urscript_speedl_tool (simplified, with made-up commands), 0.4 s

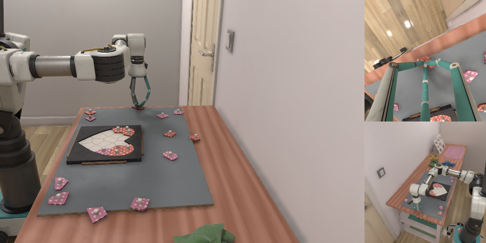R -191 508 1277, 0 100 0, 66 0 -75, 7, tips 0 -9 198, 9 5 199, -9 5 199. Base. Camera 535, 2 42 91, 100 -4 0

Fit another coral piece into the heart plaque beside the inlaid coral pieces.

speedl(in_tool([-0.043, 0.044, -0.086, 0.00, 0.00, -0.52]), a=5)
rq_move(255)
set_thumb([0.000, -0.003, 0.001])
set_index([0.000, 0.000, 0.000])
set_middle([0.000, 0.000, 0.000])
set_base([0.000, 0.000, 0.000])
